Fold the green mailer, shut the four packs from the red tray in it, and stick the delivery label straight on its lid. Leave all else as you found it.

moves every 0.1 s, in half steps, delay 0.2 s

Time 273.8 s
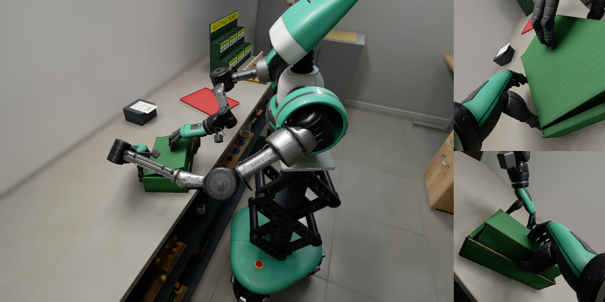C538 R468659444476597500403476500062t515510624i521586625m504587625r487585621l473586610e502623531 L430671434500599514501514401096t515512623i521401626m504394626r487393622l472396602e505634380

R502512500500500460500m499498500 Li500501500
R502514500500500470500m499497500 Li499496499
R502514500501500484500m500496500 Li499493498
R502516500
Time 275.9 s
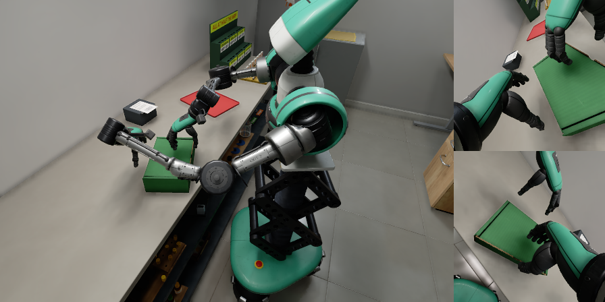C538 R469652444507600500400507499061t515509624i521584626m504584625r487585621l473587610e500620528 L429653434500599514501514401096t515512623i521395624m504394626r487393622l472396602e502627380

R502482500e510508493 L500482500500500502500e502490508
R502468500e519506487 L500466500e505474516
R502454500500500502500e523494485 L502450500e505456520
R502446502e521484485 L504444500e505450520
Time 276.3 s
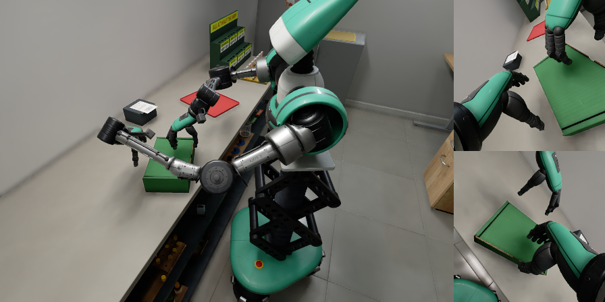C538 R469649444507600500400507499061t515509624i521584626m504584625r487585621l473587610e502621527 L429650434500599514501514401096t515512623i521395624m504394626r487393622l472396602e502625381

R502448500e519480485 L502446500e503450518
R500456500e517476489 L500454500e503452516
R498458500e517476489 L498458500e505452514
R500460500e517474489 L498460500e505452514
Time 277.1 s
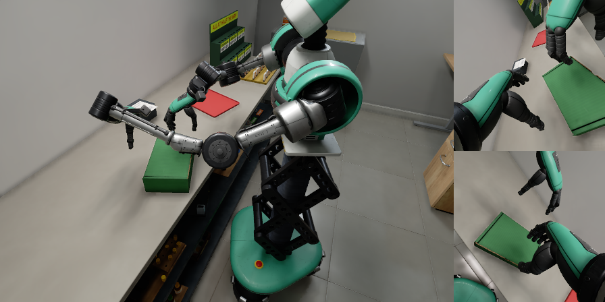C538 R470629444506600500400506499061t515509624i521584626m504584625r487585621l473587610e509611522 L429630434500599514501514401096t515512623i521395624m504394626r487393622l472396602e504604387

R500472500e521484487 L500472500e505460514
Re521498487 Le503476510
R500498500 L500498502
hold
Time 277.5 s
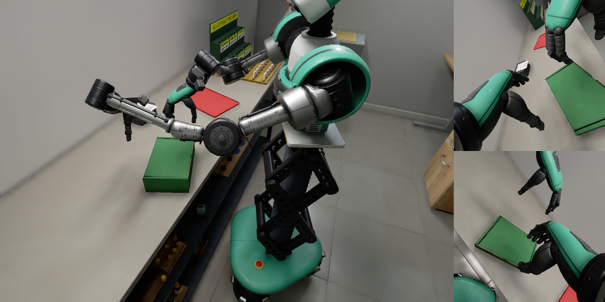C538 R469622444507600500400507499061t515509624i521584626m504584625r487585621l473587610e513608519 L429623434500599514501514401096t515512623i521395624m504394626r487393622l472396602e505596390

hold
hold
R488506533503506510500t500501500m500499500r500499500e498490536 L517516479496498502500
R474516566505510518500t500507500i500495500m500493500r500493500l500494500e504490568 L534538460490496505500
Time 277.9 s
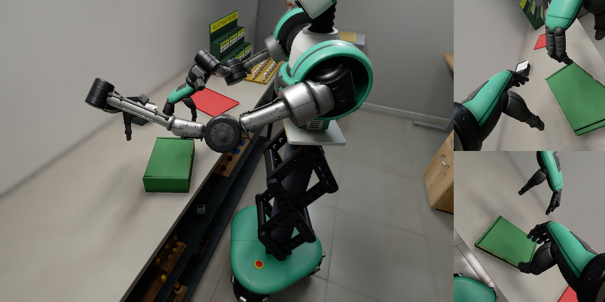C538 R469623444507600500400507499061t515509624i521584626m504584625r487585621l473587610e514609519 L429624434500599514501514401096t515512623i521395624m504394626r487393622l472396602e505597390

R461524592507514524500t500512500i500489500m500488500r500488500l500489500e517498585 L549558443486496505500
R458526603508516528500t500512500m500488500r500488500e529504584 L553564439484496507500
R456528607508518530500t500511500i500488500m500488500r500488500l500491499e537504584 L554568433482494507500
R456528607508518530500t500510500i500493500m500495500r500495500l500491500e543506578 L554568435482494507500
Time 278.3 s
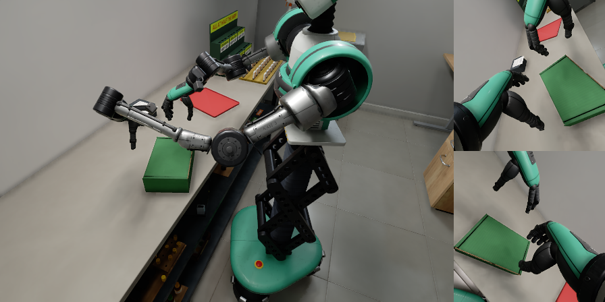C538 R463627458494600503400494507045t515517624i521577626m504575625r487576622l473578610e517608535 L436632425496600506503507400096t515512623i521395624m504394626r487393622l472396602e514608379

R454528607508518530500t500502500i500493500m500495500r500495500l500496500e546510567 L551562441486496505500
R454530607508516530500t500503500l500496500 L541552450488496505500
R454532607508516530500t500502499i500496499m500498500 L522528471
R454532607508518530500t501510498i500493498m500497499 L507510490
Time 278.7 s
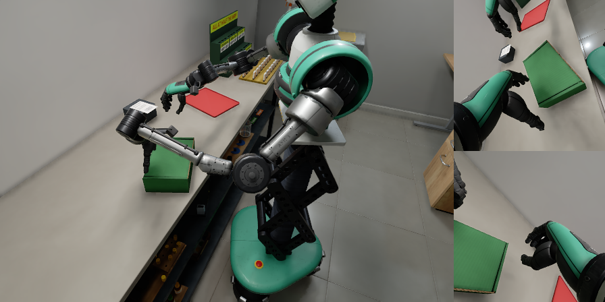C538 R452633480474596510406473519027t515526624i521567626m504567625r487568622l473570609e526610549 L446646412491599495507495400096t515512623i521395624m504394626r487393622l472396602e527616369

R454532607508518530500t500501500i500499500m500499500 L500500500
R452530605508516530500t500505499i500498499m500498499e532494536
R454532605508516530500t499497501i500503501m500501501e526494529
R454538601508518532500m500501500e521502517
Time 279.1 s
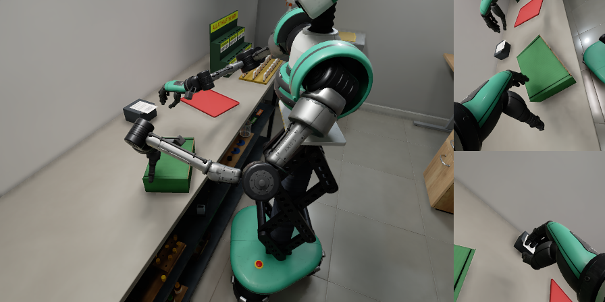C538 R442639503457588519416453528018t516531624i521563625m504564625r487566622l472568609e534610559 L448648409490599493508493401096t515512623i521395624m504394626r487393622l472396602e529617368

R457558587512514539500e516520495
R462578568519510545500e506534472
R472592540521504545500t500499500e497546450
R479588517520502541500e486546435
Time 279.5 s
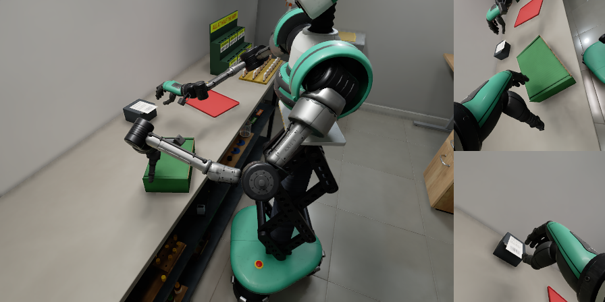C538 R432649523439573531434432532021t515529624i521565626m504565625r487566622l472568609e537613558 L448648409490599493508493401096t515512623i521395624m504394626r487393622l472396602e529617368

R490556503514500527500
R498520498
hold
hold
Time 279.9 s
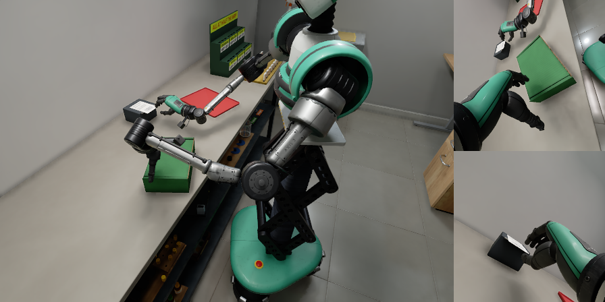C538 R427663527424553539453415524022t515528624i521565626m504565625r487566622l472568609e535619549 L448648409490599493508493401096t515512623i521395624m504394626r487393622l472396602e528617368

R500498498
hold
R498498498
R498498498
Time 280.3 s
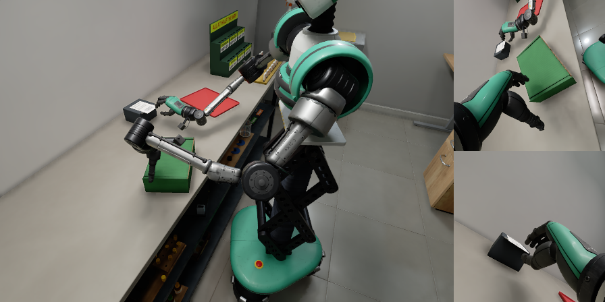C538 R427663527424553539453415524022t515528624i521565626m504565625r487566622l472568609e535619549 L448648409490599493508493401096t515512623i521395624m504394626r487393622l472396602e528617368

hold
hold
hold
R480508505
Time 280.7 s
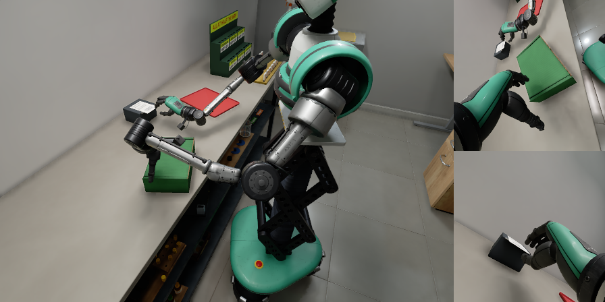C538 R427662527425553539453415524022t515528624i521565626m504565625r487566622l472568609e535619549 L448648409490599493508493401096t515512623i521395624m504394626r487393622l472396602e528617368

R463518510
R457514513
R465506514
R471500516
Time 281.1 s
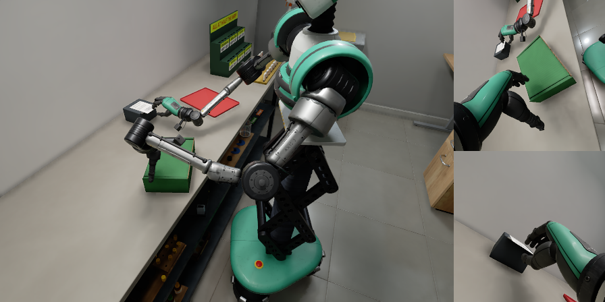C538 R421665528425553539453415524022t515528624i521565626m504565625r487566622l472568609e532619544 L448648409490599493508493401096t515512623i521395624m504394626r487393622l472396602e528617368

R475500513
R484498509
hold
R500500500
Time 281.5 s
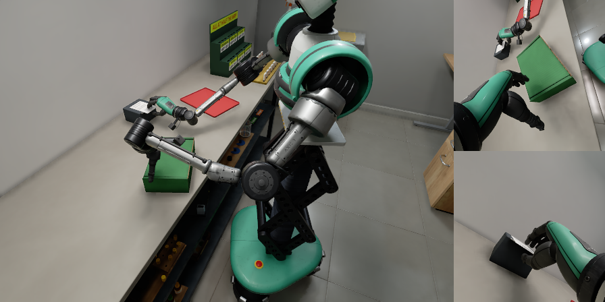C538 R416665531424553539453415524022t515528624i521565626m504565625r487566622l472568609e529619541 L448648409490599493508493401096t515512623i521395624m504394626r487393622l472396602e528617368

hold
Rt500502500i500496500m500498500r500497500l500497500
Rt500505500i500494500m500496500r500495500l500495500
Rm500496500r500495500l500495500
Rt500504500i500494499m500496500r500495500l500495500
Rt500504500i500494500m500496500r500495500l500495500
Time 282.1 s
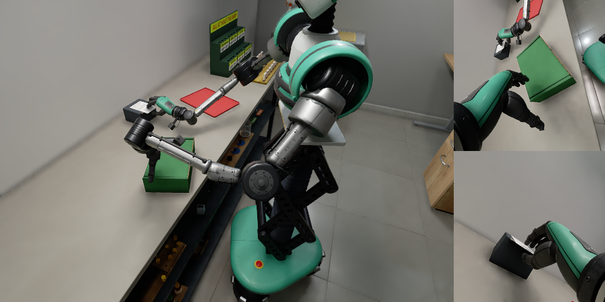C538 R416665531424553539453415524016t515531624i521561626m504563625r487563622l472564609e529619541 L448648409490599493508493401096t515512623i521395624m504394626r487393622l472396602e528617368

Rt500504500i500495500m500496500r500495500l500495500
Rt500504500i500495500m500496500r500495500l500495500
Rt500504500i500499499m500495500r500495500l500495500
Rt500504500m500495500r500495500l500495500
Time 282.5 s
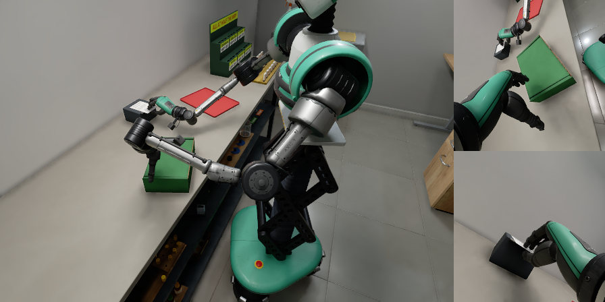C538 R416665531424553539453415524006t515536624i521555626m504558625r487557622l472558609e529619541 L448648409490599493508493401096t515512623i521395624m504394626r487393622l472396602e528617368

Rt500499500m500495500
Rt500503499i500497500m500500499r500496500l500497500
Rt501507498i500496499m500500499
Rr500499499
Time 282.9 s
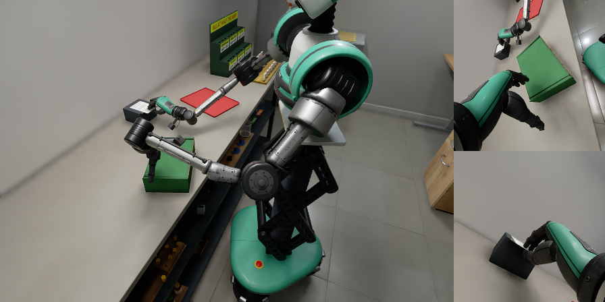C538 R416665531424553539453415524003t515536625i521555625m504554626r487552622l472553609e529619541 L448648409490599493508493401096t515512623i521395624m504394626r487393622l472396602e528617368

Ri499496499m500499500r500498499l501499500
hold
Rr501498499
hold
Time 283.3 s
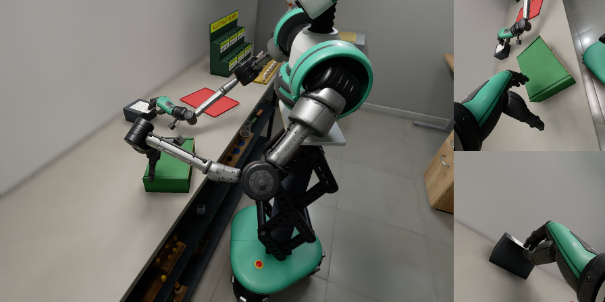C538 R416665531424552539453415524001t515538624i521554626m504554625r487551622l473551609e529619541 L448648409490599493508493401096t515512623i521395624m504394626r487393622l472396602e528617368

Rr501498499
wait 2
R498484502
R494468502
R490456505
R488452507t500504499
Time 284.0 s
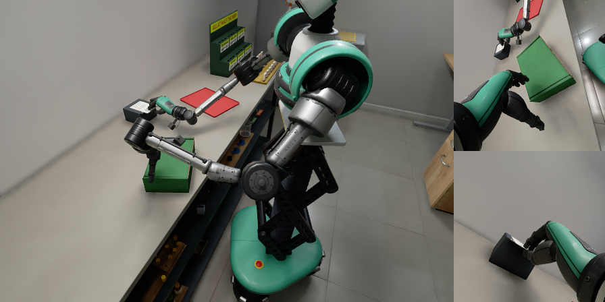C538 R416663531424553539453415524000t515539624i520553626m504554625r488551622l473551609e529618543 L448648409490599493508493401096t515512623i521395624m504394626r487393622l472396602e528617368

R486448509i500497499
R482446509t500503499
R480444509e491476519
R479440509
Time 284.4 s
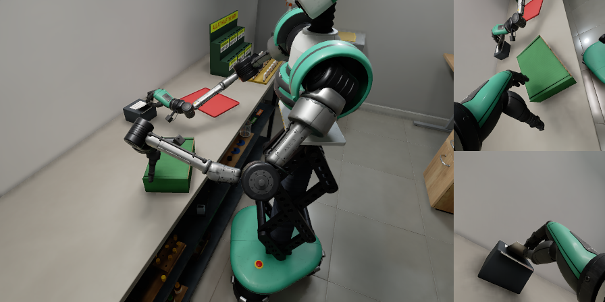C538 R413653532425553539453415524000t515540624i520552625m504554625r488549621l473551609e529615547 L448648409490599493508493401096t515512623i521395624m504394626r487393622l472396602e528617368

R482432509
R490430499
R512440463500492500500
R536460426500482498500
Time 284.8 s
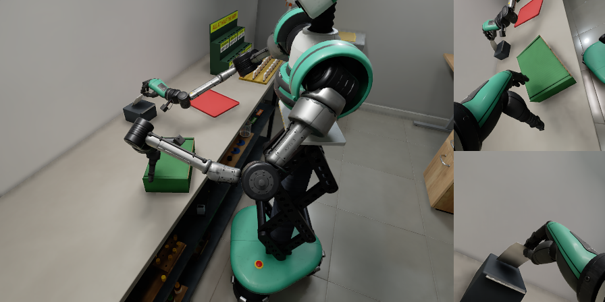C538 R409641534425553539453415524000t515540624i521552625m504554625r488549621l473551609e528610551 L448648409490599493508493401096t515512623i521395624m504394626r487393622l472396602e528617368

R554480399500478498500e517500519
R560492388500476498500e513504511
R561498386500476498500e510508503
R562500386500474496500e510512497
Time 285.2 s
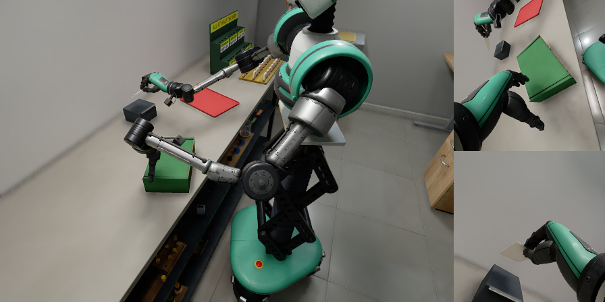C538 R417633518421554530449416518000t515540624i521552625m504554625r488549621l473551609e531610555 L448648409490599493508493401096t515512623i521395624m504394626r487393622l472396602e528617368

R561500386500474496500e506512492
R563500386498474498500e503514486
R563498386498476498500e499516482
R561500386500476496500e497518476
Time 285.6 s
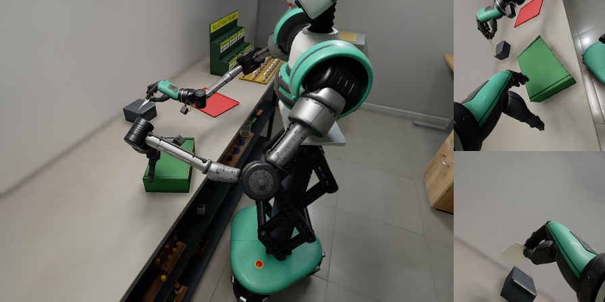C538 R430633494418556515445417509000t515540624i521552625m504554625r488549621l473551609e532612554 L448648409490599493508493401096t515512623i521395624m504394626r487393622l472396602e528617368

R561504386500480498500e494524464
R564510388500484498500e493528454
R566518390e494536438
R568524392500496500500e498540428
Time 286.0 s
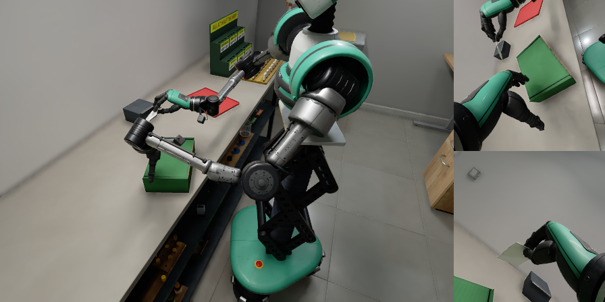C538 R443633470418557502443418501000t515540624i521552625m504554625r488549621l473551609e531617546 L448648409490599493508493401096t515512623i521395624m504394626r487393622l472396602e528617368

R562524400e502536426
R553520417e502528434
R531512450
hold
